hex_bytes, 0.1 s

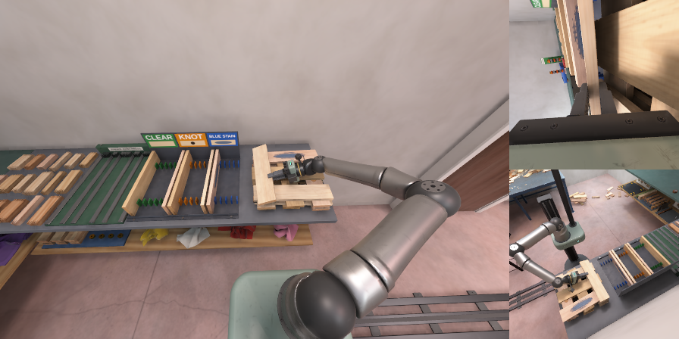R 78 626 514, -93 38 -1, 37 93 3, 15. Base. Camera 739, 0 74 67, 100 0 0

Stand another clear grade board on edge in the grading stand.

7FB7E08037BB7FE802FFF800800800
